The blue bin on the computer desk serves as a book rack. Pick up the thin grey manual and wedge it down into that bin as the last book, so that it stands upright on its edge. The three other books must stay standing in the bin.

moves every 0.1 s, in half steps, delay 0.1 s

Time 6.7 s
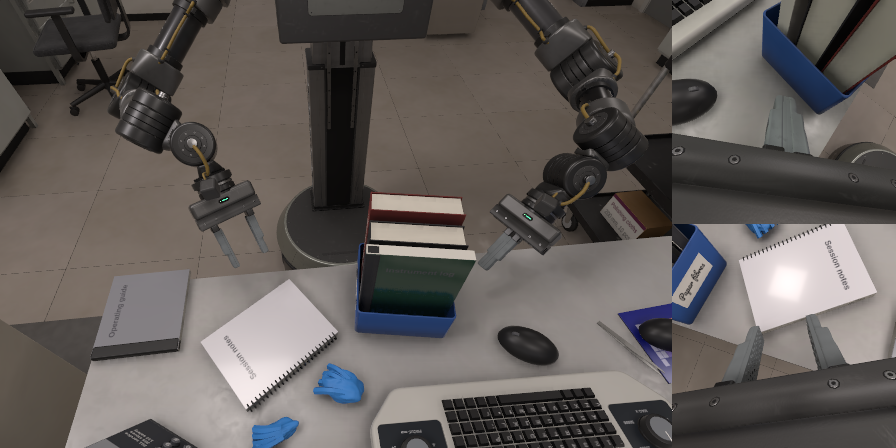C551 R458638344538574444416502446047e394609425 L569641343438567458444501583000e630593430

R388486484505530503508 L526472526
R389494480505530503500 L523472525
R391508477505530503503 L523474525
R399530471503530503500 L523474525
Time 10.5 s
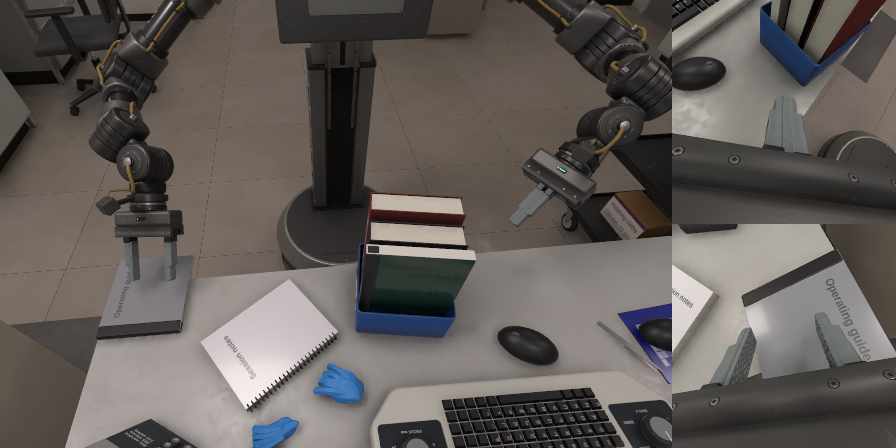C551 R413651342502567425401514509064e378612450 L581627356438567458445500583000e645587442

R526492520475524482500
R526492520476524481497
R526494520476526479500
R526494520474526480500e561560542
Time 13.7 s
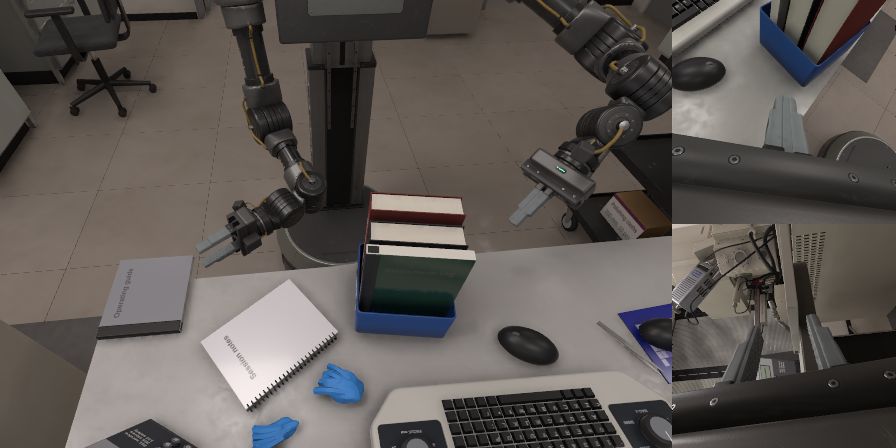C551 R428661360422499437495600506048e459642455 L581627356438567458445500583000e645588442

R499508502494508493500
R498502501498504499500
hold
hold
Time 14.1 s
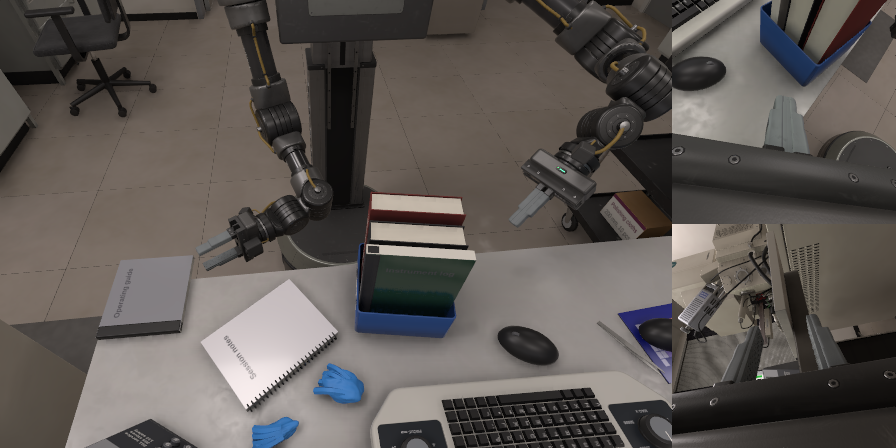C551 R428663360418500443500600500048e464640451 L581627356438567458445500583000e645588442

hold
R488500493500500500494e500500500
R475500484500500500487e499498496
R463500477e496498491
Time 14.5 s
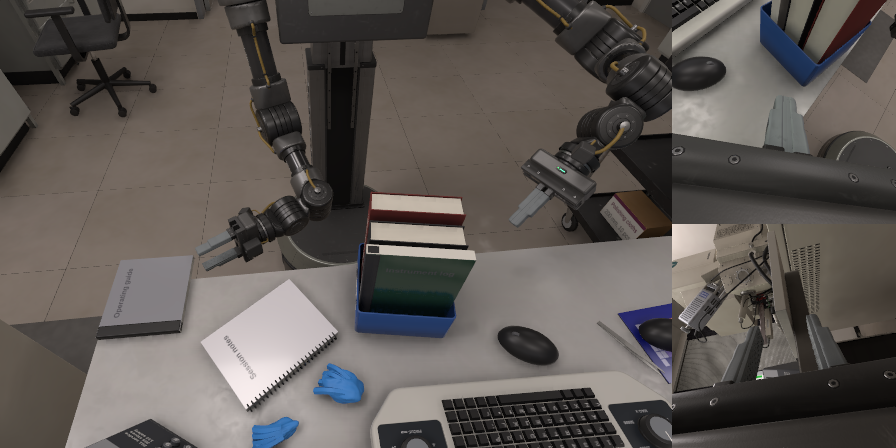C551 R427662360418500443500600500047e464640451 L581627356438567459445500583000e645588442

R460500473500500500497e493498489
R465500476e493498489
R477500483e494498493
R488500493e496498499
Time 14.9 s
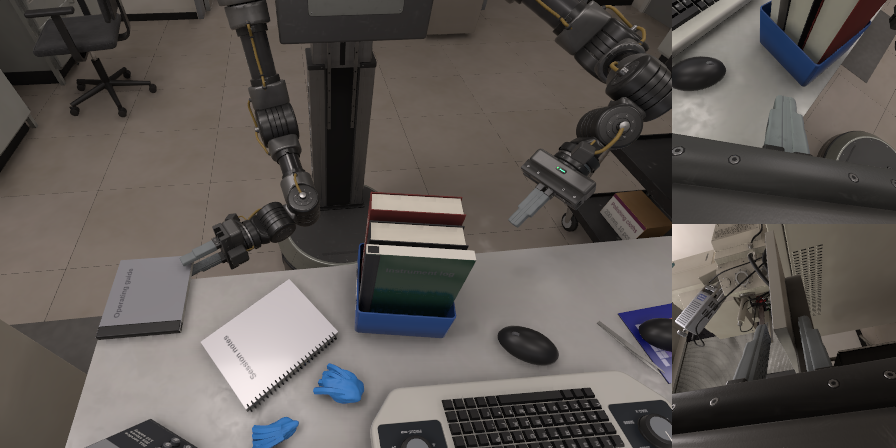C551 R420663355418500443500600500031e463640449 L581627356438567459445500583000e645588442

R495500497e498498501
hold
R500500500500500500469
hold
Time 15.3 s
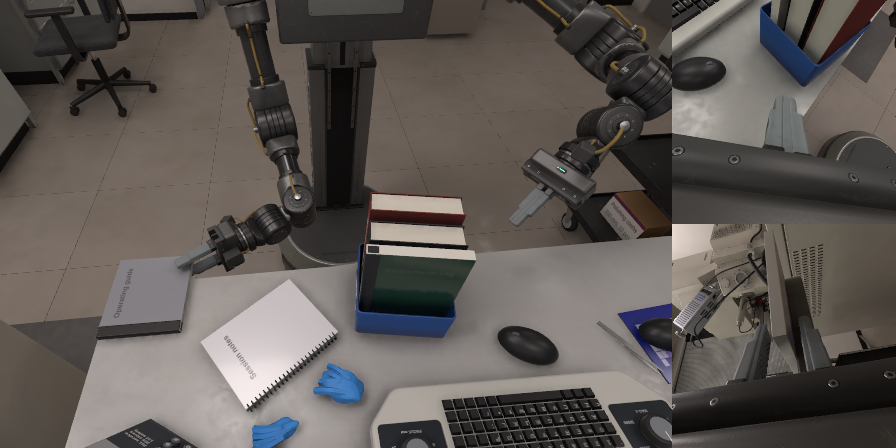C551 R418663354418500443500600500031e463639448 L581627356438567458445500583000e645588442

hold
hold
hold
hold
R502472499e505504517
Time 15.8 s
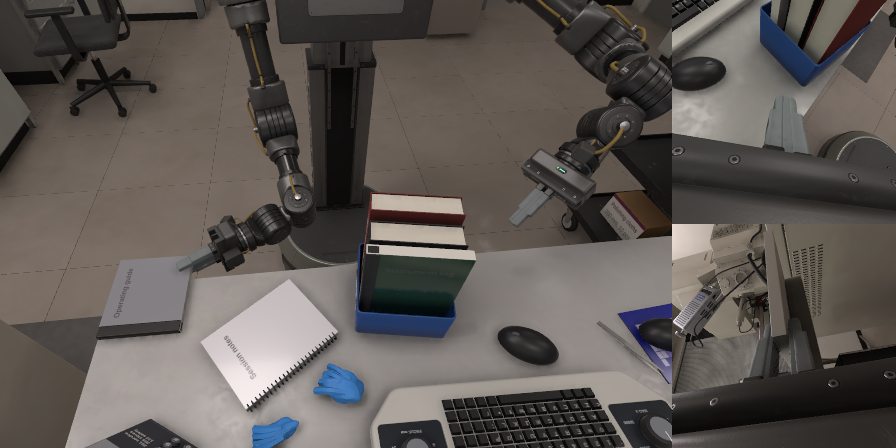C551 R418663354418500443500600500012e463639448 L581627356438567459445500583000e645588442

R502444499500498500500e501508527
R507424494499488511500e482514532
R513424488498480523500
R520436482498474530500
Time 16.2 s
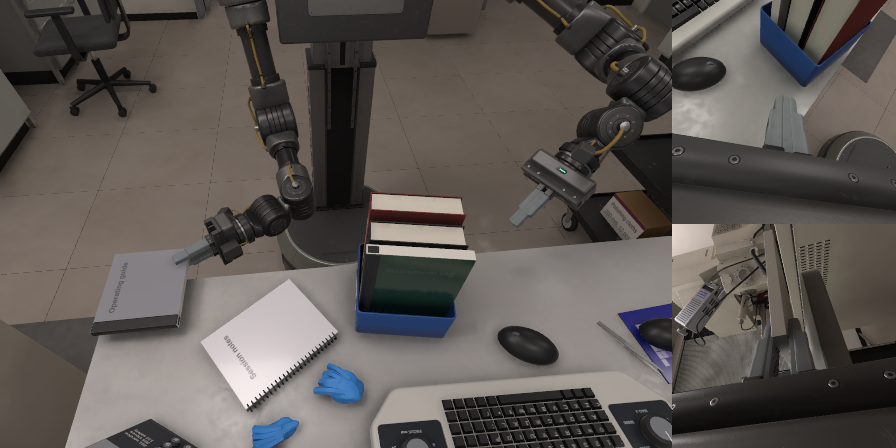C551 R419654353420499440498600501012e462641452 L581627356438567459445500583000e645587442

R522448480498472532500
R522458482498470532500
R523458484498470532500
R525460483498472532500
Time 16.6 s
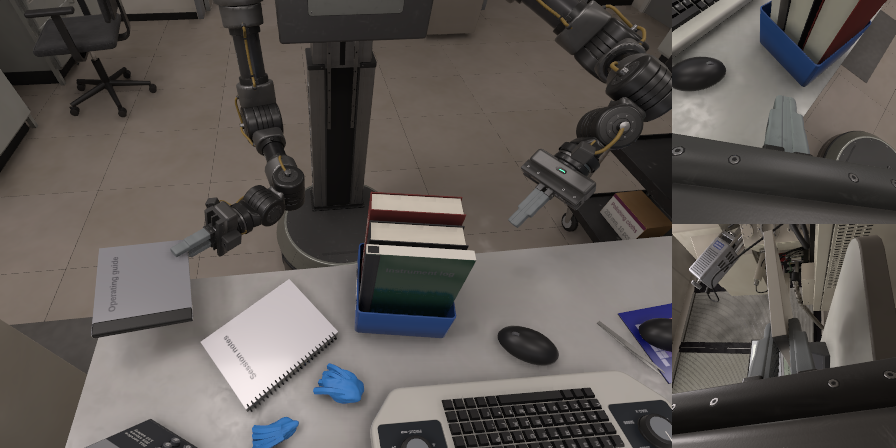C551 R423643349435484426478597499012e450644458 L581627356438567459445500583000e645587442

R524462481498472532500
R524464481498472530500
R523464484499470529500
R525466485500470531500
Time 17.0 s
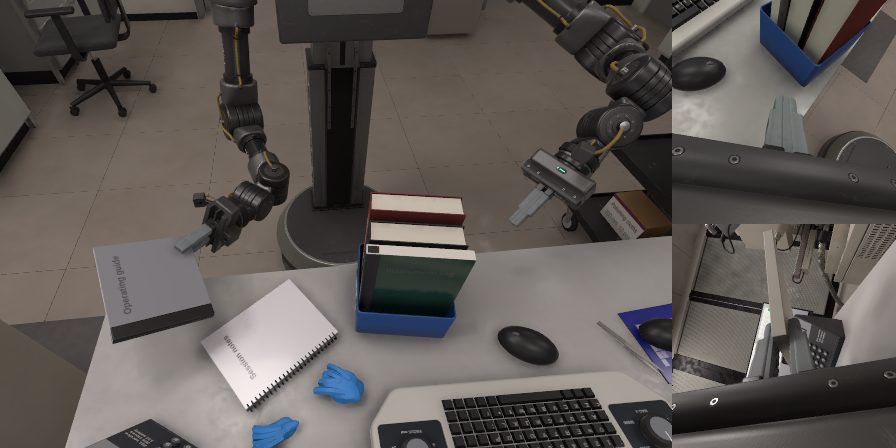C551 R428635345456472415458590492012e436644461 L581627356438567459445500583000e645587442

R525466485498472532500
R525468485498472530500
R525468483498472530500
R525468485499470529500
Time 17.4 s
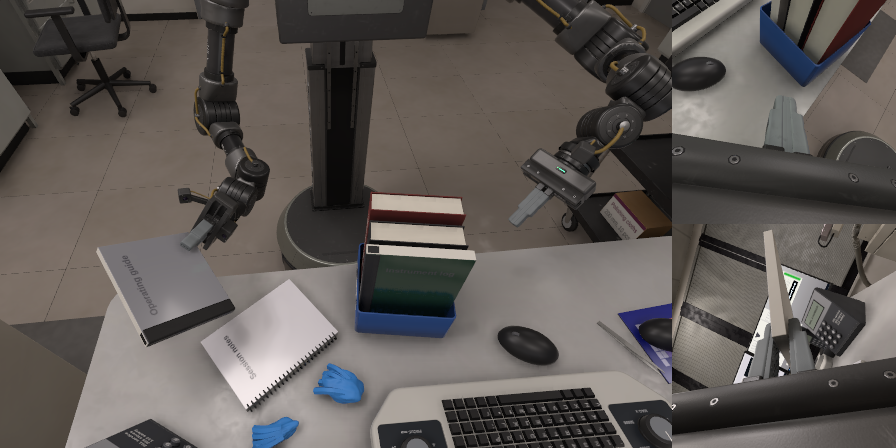C551 R434629342482466408443580482012e420641461 L581627356438567459445500583000e645587442

R525468485499472529500
R524470488498472530500
R526472487498472530500
R526472487499470529500
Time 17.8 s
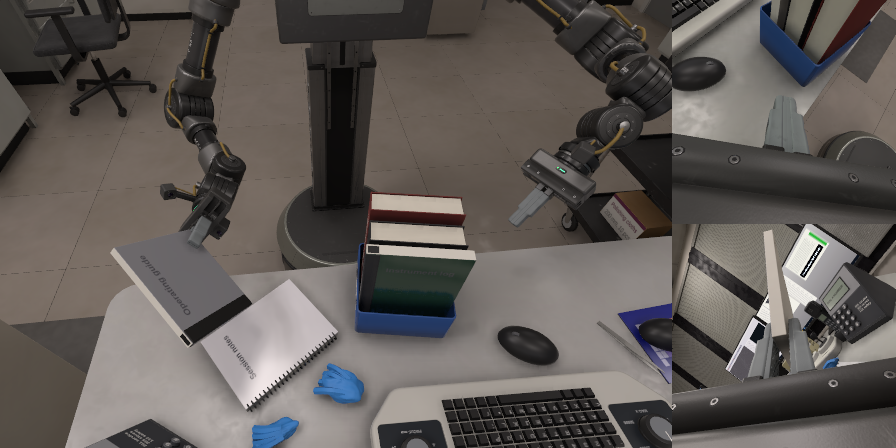C551 R439623339508465407432567469012e404634458 L581627356438567459445500583000e645587442

R526472487499470529500
R524472489498472530500
R524474489498472530500
R526474489499472529500
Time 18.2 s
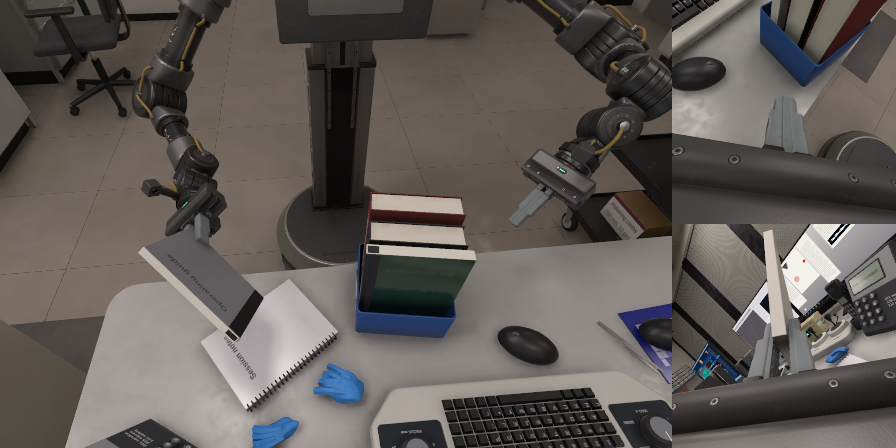C551 R444618337535470411428551454012e391624453 L581627356438567459445500583000e645587442

R526474489499470529500
R528474488499470529500
R526474489499472529500
R527476491499472527500
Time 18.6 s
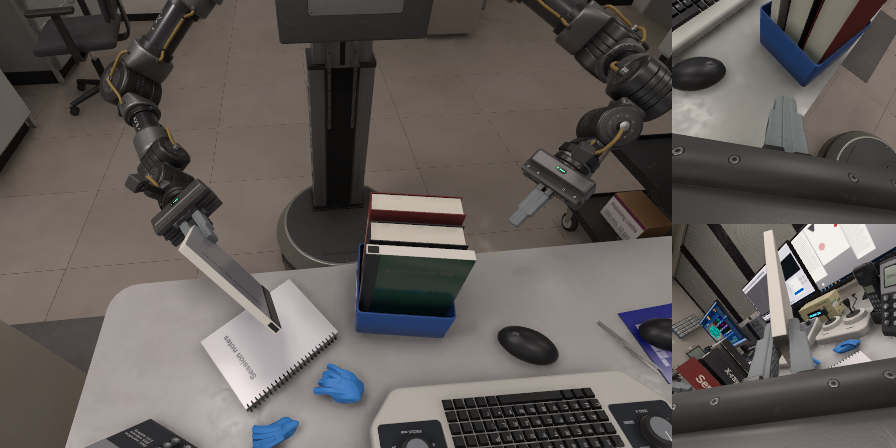C551 R450613334558480421429536439012e381612445 L581627356438567459445500583000e645587442

R528476490499472527500
R530476490499472529500
R530476490499472529500
R530478490499470527500
